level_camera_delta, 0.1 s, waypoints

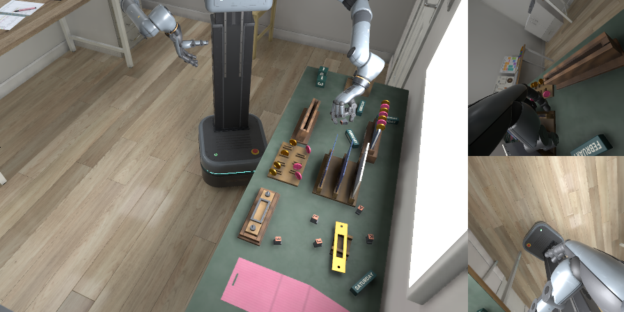R -127 790 1291, 89 39 21, -43 89 15, 96, tips 17 -13 122, 29 106 123, 6 107 125, -18 107 121. L 443 899 1010, 15 89 -43, 96 -3 28, 27, tips 17 -17 124, 26 -76 125, 6 -44 75, -13 -40 67. Base. Camera 1009, 1 74 67, 100 -2 0

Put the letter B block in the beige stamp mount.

R500500500499500500500 L505505510511514487501t500500500i500500500m500500500r500500500 B500500500
